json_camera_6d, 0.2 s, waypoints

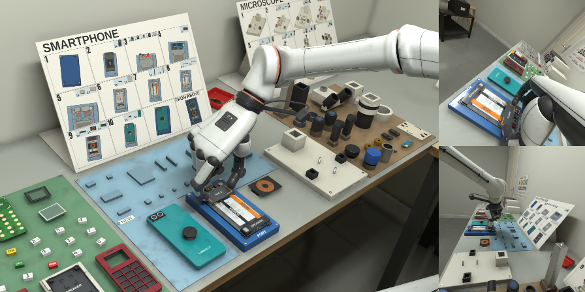R -3 97 1096, -11 82 57, -74 31 -59, 34, tips 22 28 165, 22 105 167, 9 63 92, -15 60 82, -31 58 74. Base. Camera 740, 11 -82 -57
{"arm": {"position": [-0.003, 0.097, 1.096], "rotation": [0.659, 0.486, -0.574, -0.744, 0.313, -0.590], "gripper": 0.034, "thumb": [0.022, 0.028, 0.165], "index": [0.022, 0.105, 0.167], "middle": [0.009, 0.063, 0.092], "ring": [-0.015, 0.060, 0.082], "little": [-0.031, 0.058, 0.074]}, "base": [0.000, 0.000, 0.000]}

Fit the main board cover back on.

{"arm": {"position": [-0.003, 0.095, 1.094], "rotation": [0.653, 0.489, -0.579, -0.750, 0.309, -0.585], "gripper": 0.019, "thumb": [0.022, 0.031, 0.165], "index": [0.022, 0.102, 0.167], "middle": [0.009, 0.063, 0.092], "ring": [-0.015, 0.060, 0.081], "little": [-0.030, 0.058, 0.075]}, "base": [0.000, 0.000, 0.000]}
